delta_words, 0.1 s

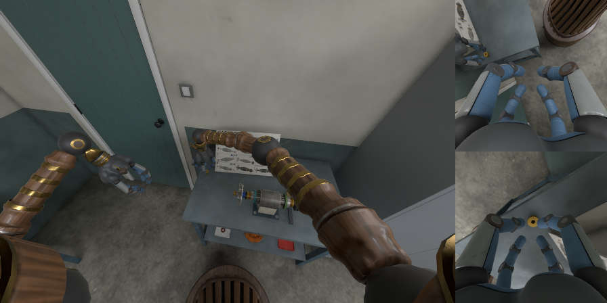R -154 827 640, 0 100 0, 100 0 9, 42, tips 0 -31 179, 30 0 179, 0 30 179, -31 0 179. L -394 610 375, 43 90 0, 25 -12 -96, 42, tips 0 31 179, 31 0 179, 0 -31 179, -31 0 179. Base. Head 0 46. Camera 896, 0 72 69, 100 0 0

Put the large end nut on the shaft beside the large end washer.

R right 2 open 1t500500501i500500500m500500500r500500500 L right 1 open 1t500499500i500500500m500499500r500500500 B500500500 E499501
